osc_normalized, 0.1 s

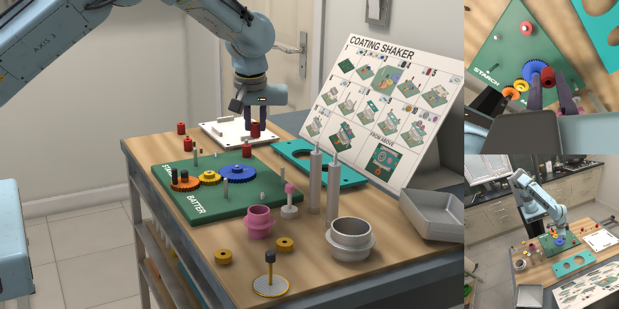R 663 85 995, 7 13 -99, 87 -50 -1, 19. Camera 201 -891 1367, 36 85 -38, 92 -40 -2

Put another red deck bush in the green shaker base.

[0.015, -0.134, -0.025, 0.000, 0.000, 0.000, 1.00]
